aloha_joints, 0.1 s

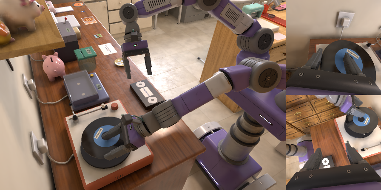R joints 10 44 -10 58 25 79 76, 578 -238 234, 9 59 -80, 99 -16 0, 73. L joints -29 83 -43 44 62 12 140, 785 -51 135, 81 -22 -55, -27 -96 0, 66. Torso joints 212. Camera 859 302 706, -35 -63 -69, -89 46 3
[-0.509, 1.452, -0.751, 0.763, 1.086, 0.210, 2.441, 0.71, 0.175, 0.766, -0.180, 1.016, 0.434, 1.384, 1.319, 0.78, 0.212]

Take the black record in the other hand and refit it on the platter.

[-0.533, 1.513, -0.854, 0.731, 1.082, 0.207, 2.575, 0.68, 0.175, 0.766, -0.180, 1.017, 0.434, 1.384, 1.319, 0.78, 0.212]
